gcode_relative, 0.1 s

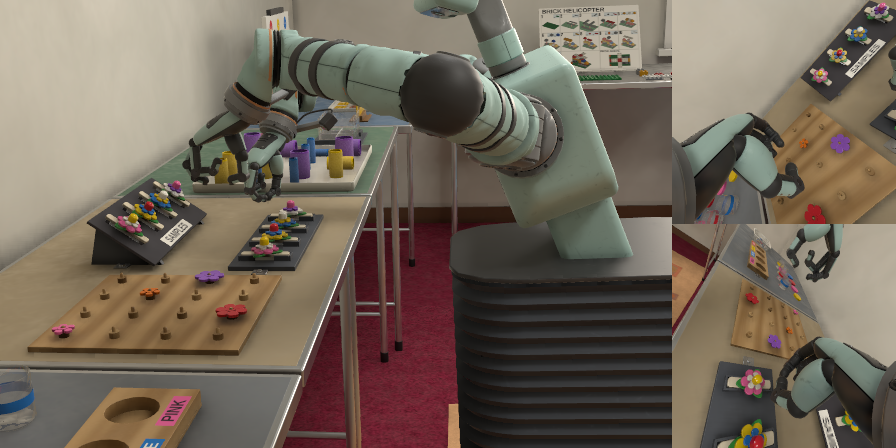R 528 127 97, -3 5 -100, 58 82 3, 0, tips 14 33 89, 16 45 90, 5 37 56. L 549 316 172, 0 -1 -100, -100 1 0, 16, tips 14 -20 91, 14 -59 91, 6 -36 63. Base. Camera 205 1478 453, 15 -95 -28, -99 -14 -4

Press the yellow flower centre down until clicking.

T1 G91 G1 X-1.9 Y-20.4 Z12.1 A0.0 B0.0 C0.0 S20.2
T1 M100 (index) -0.4 1.3 -0.2
T2 G91 G1 X0.0 Y0.0 Z0.0 A0.0 B0.0 C0.0 S15.7
